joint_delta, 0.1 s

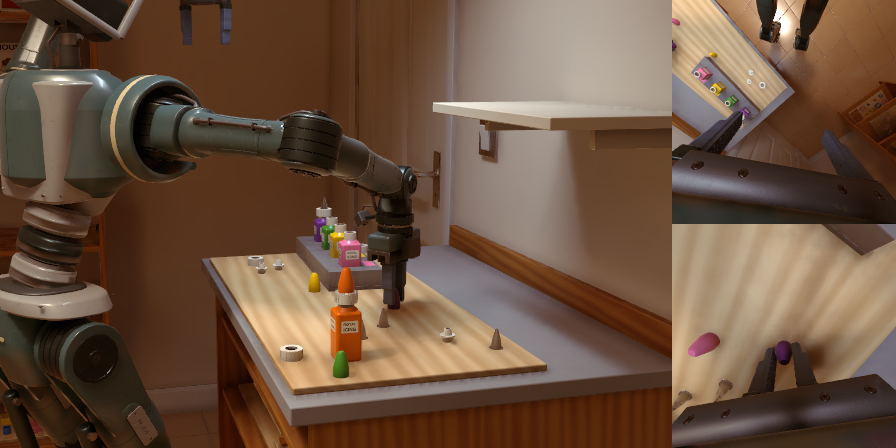R joints 75 88 -92 102 -94 73 -81, 360 -487 894, 0 0 -100, 100 9 0, 23. L joints 156 5 -130 63 -23 104 -139, 412 60 1359, 0 0 -100, 0 100 0, 110. Torso joints 425. Base. Camera -931 -1433 1320, 75 63 -18, 64 -77 0

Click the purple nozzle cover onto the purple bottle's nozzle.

R509501511508503520506494 L500501500501500500500500 B500500500
